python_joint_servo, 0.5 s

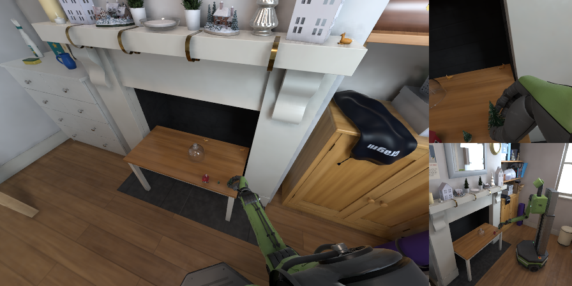R joints 5 9 64 -14 70, 564 -235 53, 55 45 -71, 64 -77 0, 24, tips 15 25 124, 24 63 126, 7 65 126, -10 41 59. Torso joints 565. Base. Head -14 45. Camera 129 -20 853, 69 -17 -70, -25 -97 0
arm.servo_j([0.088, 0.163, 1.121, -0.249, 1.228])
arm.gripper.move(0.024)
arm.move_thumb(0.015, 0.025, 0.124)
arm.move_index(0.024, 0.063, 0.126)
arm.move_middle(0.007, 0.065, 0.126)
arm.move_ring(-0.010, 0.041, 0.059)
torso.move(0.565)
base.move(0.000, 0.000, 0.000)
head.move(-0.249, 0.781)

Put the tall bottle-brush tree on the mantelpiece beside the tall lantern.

arm.servo_j([0.070, 0.168, 1.188, -0.298, 1.234])
arm.gripper.move(0.009)
arm.move_thumb(0.016, 0.032, 0.123)
arm.move_index(0.024, 0.059, 0.125)
arm.move_middle(0.006, 0.062, 0.125)
head.move(-0.248, 0.779)
